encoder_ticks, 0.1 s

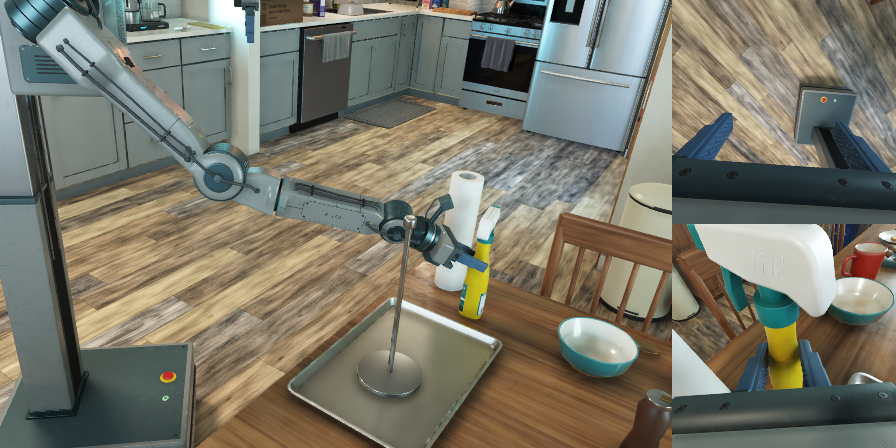R joints 44 11 35 23 -15 -16, 901 -393 139, 90 -8 -43, -9 -100 0, 32. L joints -16 144 122 132 -49 24, 451 378 470, 0 0 -100, 0 -100 0, 110. Torso joints 852. Camera 379 -1378 728, 18 88 -44, 98 -17 6
2551,2173,2442,2305,1874,1871,32,1862,3688,3437,3551,1488,2324,110,852

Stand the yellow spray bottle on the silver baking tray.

2541,2176,2472,2293,1857,1891,26,1863,3686,3439,3549,1487,2326,110,852
